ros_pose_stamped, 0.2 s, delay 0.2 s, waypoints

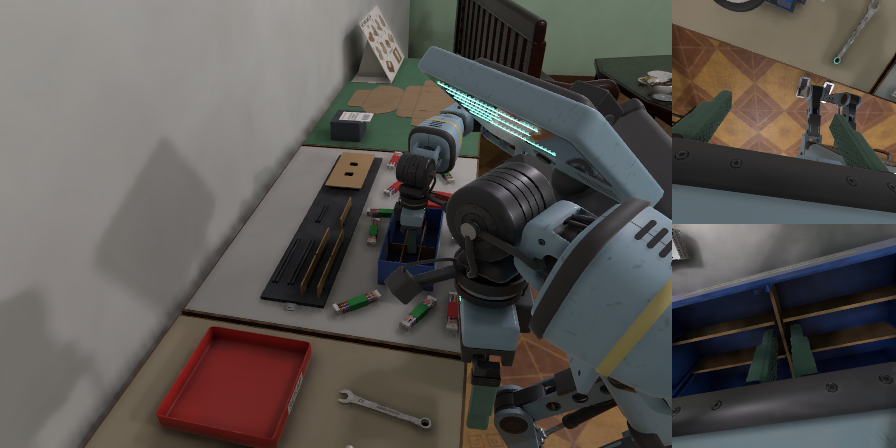R 389 -277 35, -1 -1 -100, 10 100 -1, 16. L 314 357 330, 0 0 -100, 0 -100 0, 110. Base. Camera 387 749 781, 15 -82 -55, -99 -16 -4
right_pose: {position: {x: 0.3888, y: -0.2767, z: 0.0353}, orientation: {x: -0.049, y: -0.999, z: 0.004, w: 0.004}}
right_gripper: {position: 0.0160}
left_pose: {position: {x: 0.3139, y: 0.3573, z: 0.3304}, orientation: {x: 1.000, y: 0.001, z: 0.000, w: 0.000}}
left_gripper: {position: 0.1100}
base: {forward: 0.0000, left: 0.0000, turn_left: 0.000}

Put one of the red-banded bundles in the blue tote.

right_pose: {position: {x: 0.3889, y: -0.2786, z: 0.1027}, orientation: {x: -0.057, y: -0.998, z: 0.003, w: 0.002}}
left_pose: {position: {x: 0.3138, y: 0.3574, z: 0.3302}, orientation: {x: 1.000, y: 0.001, z: 0.000, w: 0.000}}
base: {forward: 0.0001, left: 0.0003, turn_left: 0.000}
